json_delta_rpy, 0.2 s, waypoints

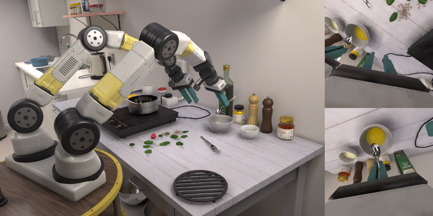R 814 -325 137, 49 -21 -85, 38 93 -1, 6. L 776 -166 141, 45 -24 -86, 7 97 -24, 32. Camera -419 -898 577, 75 58 -32, 60 -80 -6

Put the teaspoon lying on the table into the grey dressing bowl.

{"right": {"position": {"x": 5.5, "y": -0.4, "z": -0.1}, "rotation": {"roll": 0.2, "pitch": -0.6, "yaw": 1.8}}, "left": {"position": {"x": 1.7, "y": 0.1, "z": -3.3}, "rotation": {"roll": -0.1, "pitch": -0.1, "yaw": 0.0}}}
